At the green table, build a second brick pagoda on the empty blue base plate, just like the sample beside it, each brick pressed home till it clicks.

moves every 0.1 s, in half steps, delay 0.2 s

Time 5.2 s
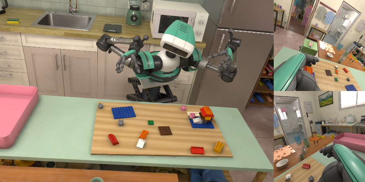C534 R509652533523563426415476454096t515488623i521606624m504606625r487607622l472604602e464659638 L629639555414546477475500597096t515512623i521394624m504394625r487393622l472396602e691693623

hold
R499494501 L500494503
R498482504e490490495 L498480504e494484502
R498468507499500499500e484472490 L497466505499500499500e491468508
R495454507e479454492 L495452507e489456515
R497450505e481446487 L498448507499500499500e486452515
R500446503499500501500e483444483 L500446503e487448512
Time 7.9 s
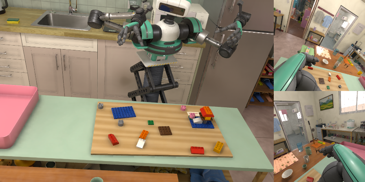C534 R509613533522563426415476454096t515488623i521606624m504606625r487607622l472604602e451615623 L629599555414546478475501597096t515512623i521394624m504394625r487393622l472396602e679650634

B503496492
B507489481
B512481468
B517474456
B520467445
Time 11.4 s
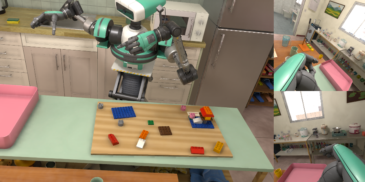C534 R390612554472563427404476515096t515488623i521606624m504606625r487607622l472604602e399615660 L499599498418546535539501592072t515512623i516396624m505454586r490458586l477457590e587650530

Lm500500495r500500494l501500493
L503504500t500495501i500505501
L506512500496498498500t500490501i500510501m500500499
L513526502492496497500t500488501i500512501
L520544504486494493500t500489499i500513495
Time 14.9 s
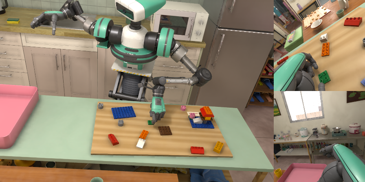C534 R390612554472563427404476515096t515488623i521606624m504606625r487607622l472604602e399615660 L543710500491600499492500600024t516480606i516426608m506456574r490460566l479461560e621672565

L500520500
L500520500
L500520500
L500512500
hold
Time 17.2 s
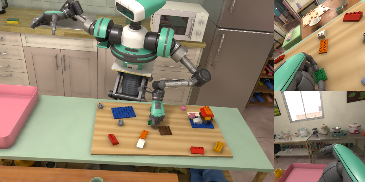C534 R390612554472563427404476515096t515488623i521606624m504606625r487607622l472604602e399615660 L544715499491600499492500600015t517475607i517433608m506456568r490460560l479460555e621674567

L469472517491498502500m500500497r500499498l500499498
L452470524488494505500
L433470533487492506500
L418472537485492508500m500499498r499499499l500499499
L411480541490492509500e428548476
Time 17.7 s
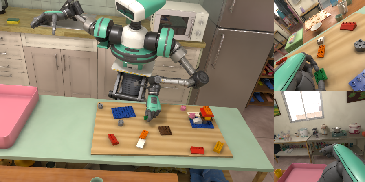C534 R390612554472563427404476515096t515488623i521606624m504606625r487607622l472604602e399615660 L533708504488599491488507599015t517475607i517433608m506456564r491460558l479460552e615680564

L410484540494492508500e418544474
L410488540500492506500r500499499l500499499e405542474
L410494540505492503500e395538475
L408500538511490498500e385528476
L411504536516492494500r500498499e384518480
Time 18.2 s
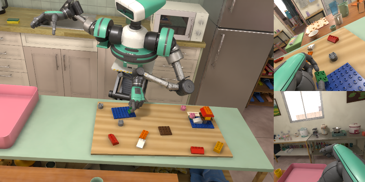C534 R390612554472563427404476515096t515488623i521606624m504606625r487607622l472604602e399615660 L511704513483598486481511598016t517475607i517434608m506455563r490458556l478458551e597690559

L427506530513494494500e399520504
L449512521509496492500e398556572
L467516514509496492500e408558595
L482520510e447530560
L491516505503500497500
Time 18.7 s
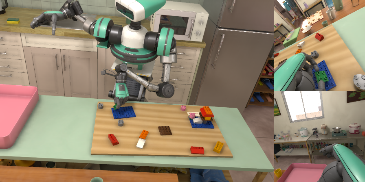C534 R390612554472563428404476515096t515488623i521606624m504606625r487607622l472604602e399615660 L492706521489599496475501597016t517475607i517434608m506455563r490457556l478458551e567699561

L499512501501500499500
hold
hold
hold
L497498503500506500500
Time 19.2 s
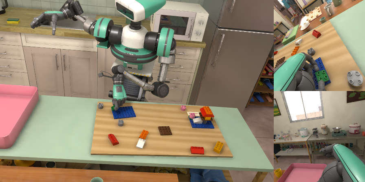C534 R390612554472563427404476515096t515488623i521606624m504606625r487607622l472604602e399615660 L491709522491600498474499597016t517475608i517434608m506455563r490457556l478458551e560703569

L497498505500510500500
L501504504
L505510503
L507512502500502500500
L507512502t499488494
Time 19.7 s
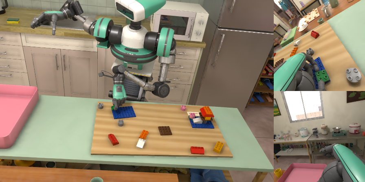C534 R390612554472563427404476515096t515488623i521606624m504606625r487607622l472604602e399615660 L491710523491600499478500598016t518475608i517434608m506455563r490457556l478458551e561703569

L504512502
L503510500
L500508500
hold
hold
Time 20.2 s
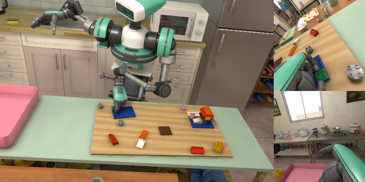C534 R390612554472563427404476515096t515488623i521606624m504606625r487607622l472604602e399615660 L492712523491600499479500598016t517475607i517433608m506455563r490457556l478458551e564704570

L500500500t500491496i502510496
Lt500497499i501503499
L500498500t500501500i500499500
L500496500t500502500
L499490499t499503500i499498500
L499488499t500496499i500504499m500501511r500503511l501503509
L497488497501500492500t501489499i501506499e479496494
L497490497501500483500t501488499m500500509r500502508e450504522
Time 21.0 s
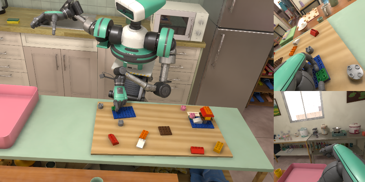C534 R390612554472563427404476515096t515488623i521606624m504606625r487607622l472604602e399615660 L492712523492600499479500598018t517477607i517432608m506455563r490457556l478458551e564704570

L499494499502500487500i500505500e456508531
Lt500501500i500501500
L500500500500500497500t500499497i501507496m500500498r500500498l500500499
Lt500502500i500502500m500500501r500500501l500500501
Lt500499500i500500501m500500501r500500501l500500501
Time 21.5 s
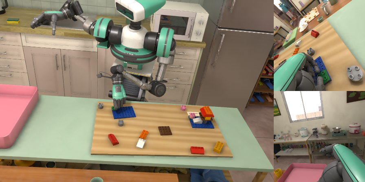C534 R390612554473563427404476515096t515488623i521606624m504606625r487607622l472604602e399615660 L492710523499600500479500598003t518466606i518439608m506456574r490460566l479461559e556704573

L500500500t501493498i501506499m500500499r500500499l500500499
L500506500t500499501i500500501m500500501r499500500l501500500
L501514501t500497499i500504499m500500499r500500499l500500499
L501518501t499502502i499497502m500500501r500500501l500500501
L500516500i500498501
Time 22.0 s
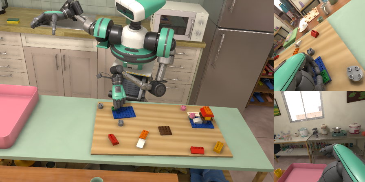C534 R390612554472563427404476515096t515488623i521606624m504606625r487607622l472604602e399615660 L492710523500600500479500598000t518462605i519445606m506457573r490460565l479461559e556704573

L500520500t499502502i499497501
L500524500t499503503i499497502
L500526500t499504503i499496502
L501528499t500507504i499494503
Lt500508504i499493503
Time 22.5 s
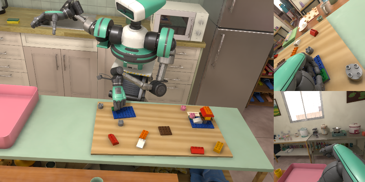C534 R391612554472563427404476515096t515488623i521606624m504606625r487607622l472604602e399615660 L492713523499600499479501598000t518462604i519443606m506457574r490460566l479461560e558705575

L501524499t499511505i498491504
L500500497t500514506i498487505
L500476497t499515507i497486505
L500476500t500512505i499492502
Lt500501500i500503499
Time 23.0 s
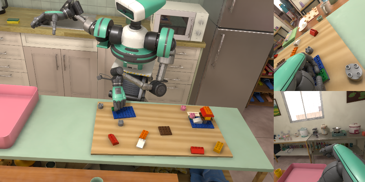C534 R390612554472563427404476515096t515488623i521606624m504606625r487607622l472604602e399615660 L492712523500600500479500598011t517471606i517433609m506457574r490460566l479461560e556705574

Lt500495498i501506498
L500498500t500493498
Lt500495498
Li500501500
L500498500
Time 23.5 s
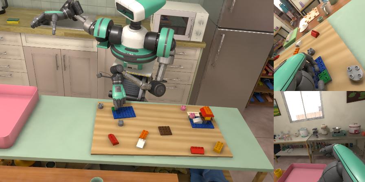C534 R390612554472563427404476515096t515488623i521606624m504606625r487607622l472604602e399615660 L492709523500600500479500598012t517473607i517434608m506457574r490460566l479461560e556704573

L500498500
hold
hold
L499490499e490500509
L500482500e479502519
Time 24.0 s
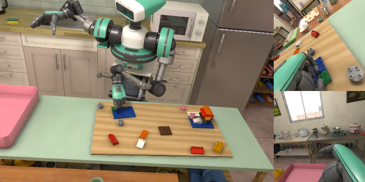C534 R390612554472563427404476515096t515488623i521606624m504606625r487607622l472604602e399615660 L492709523500600500479500598009t517470606i517435608m506457574r490460566l479461560e556704573

L500486500e485502516
Le494500505
hold
L501500501
hold
Lt501503505i500496506m500500505
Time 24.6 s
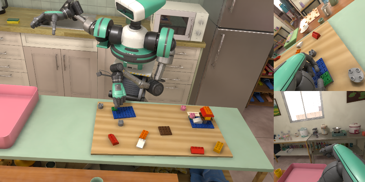C534 R390612554473563427404476515096t515488623i521606624m504606625r487607622l472604602e399615661 L492707522500600500479500598009t517470606i517435608m506457574r490460566l479461560e553704576

L500500500t501514514i500484515m499495523
Lt502529517i502470516m498472543
Lt500532512i505467509m499448543
Lt497527503i505480502m500449525
Li504492499m502464507
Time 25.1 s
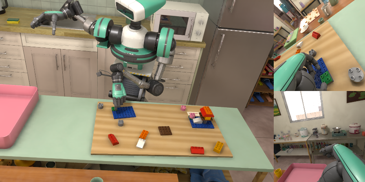C534 R390612554472563427404476515096t515488623i521606624m504606625r487607622l472604602e399615661 L492707523500600500479500598036t519485620i517417623m505451600r490460566l479461560e553704576

Li502497499m502483500
hold
hold
Lm500499500
L501498499499500501500t499491501i501504500m500505500
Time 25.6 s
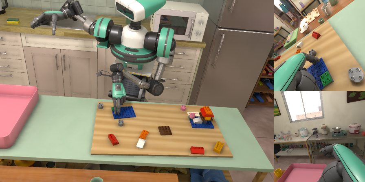C534 R390612554472563427404476515096t515488623i521606624m504606625r487607622l472604602e399615661 L492707522500600500479500598096t516512623i523396625m507394625r490460566l479461560e553704576

L502490493497502503500t499486501i501510500m500511500e506498489
L507484483496504504500t500485501i500510500m500512500e516496478
L512480471493510507500t500488500i500507499m500512500e530496474
L517480456488516511500t500487500i500508499m500512500e541496477
L522482438484520512500t500487500i500511500m500512500e552498481
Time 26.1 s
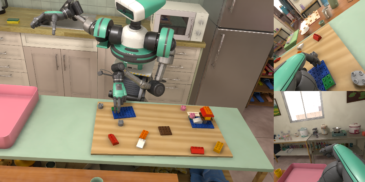C534 R390612554473563427404476515096t515488623i521606624m504606625r487607622l472604602e399615660 L493704519497600496483503598073t515495624i524408626m506407625r490460566l479461560e556704572

L529484424485524508500t500494500i500511500m500512500e560490468
L529488415495526497500t500497500i500505500m500505500e556474445
L526492418505526490500t500498500i500505500m500505500e533468441
L518498433512520489500t500495500l500500499e509472452
L513504454515514490500t500501500i500501500m500501500
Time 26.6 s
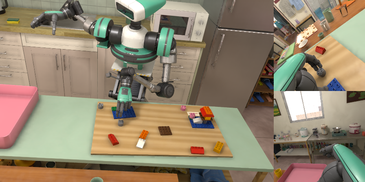C534 R391612554472563427404476515096t515488623i521606624m504606625r487607622l472604602e399615661 L499700501493599490503510599049t515485624i524420625m506421625r490460566l479461560e568701564

L509508471512508492500t500495499i500503499m500503499
L505510485506504495500t500501500i500501500m500501500l501500500
L503506495501502499500i500501500
hold
L500500500m500499500
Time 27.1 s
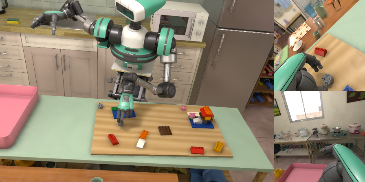C534 R390612554472563427404476515096t515488623i521606624m504606625r487607622l472604602e399615660 L502702492500600500513500599042t515481624i524424625m506425625r490460566l479461559e568696556

hold
L499504501
L497516503
L496528501
L499530501
L499526501t500495500i500504500m500504500
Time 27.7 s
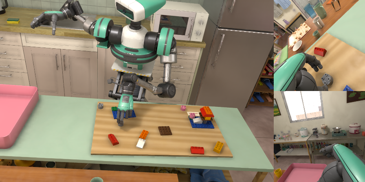C534 R390612554472563427404476515096t515488623i521606624m504606625r487607622l472604602e399615660 L501704492500600500513500599044t515483624i524424625m506423625r490460566l479461559e569696557

L499518501i500505500m500505500
L500510500t500495500i500505500m500505500
Lt500496500i500505500m500505500
Lt500496500i500505500m500505500
Lt500496500i500505500m500505500
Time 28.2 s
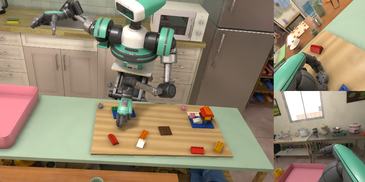C534 R390612554472563427404476515096t515488623i521606624m504606625r487607622l472604602e399615660 L501710492500600500513500599035t515478625i524428625m506428625r490460566l479461559e570698559

Lt500495500i500505500m500505500
Lt500499500i500501500m500501500
Lt500492498i500503499m500502499r500500499l500500499
Lt501486496i499505498m500505497r500500497l500500497
Lt501483495i499507498m500507497
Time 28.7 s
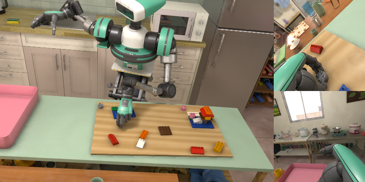C534 R390612554472563427404476515096t515488623i521606624m504606625r487607622l472604602e399615660 L501710492500600500513500599027t515475625i524433626m506433626r490460566l479461559e570698559

Lt501485496r500500497l501500497
Li499509498m499508497r500500497
L501500501l501499498
Lr500500497l500500498
hold
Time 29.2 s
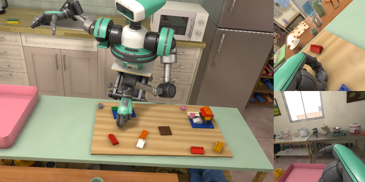C534 R390612554472563427404476515096t515488623i521606624m504606625r487607622l472604602e399615660 L501710492500600500513500599025t515473624i524434625m506433625r490460562l479461555e570698559

Lm500508498r500499497l500500498
hold
hold
L500492503r500499498l500499499
L501482507497500500500
L505470517493498504500
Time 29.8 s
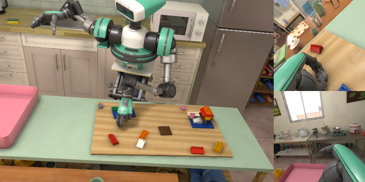C534 R390612554472563427404476515096t515488623i521606624m504606625r487607622l472604602e399615660 L501710492500600500513500599025t515473624i524434625m506433625r490459558l479460552e570698559

L509464532488496508500r499499499l500499499
L515464553487494509500
L518470569490492509500
L519482576500490503500
L519494579512488495500
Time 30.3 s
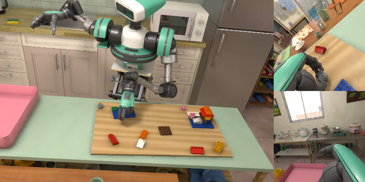C534 R390612554473563427404476515096t515488623i521606624m504606625r487607622l472604602e399615660 L503702501494599491509510599025t515473624i524434625m506433625r490458556l478459551e574701565

L516510566516490491500
L511522549513492491500e501504510
L507526529509496492500e505502509
L505520512e505502509
L501512504
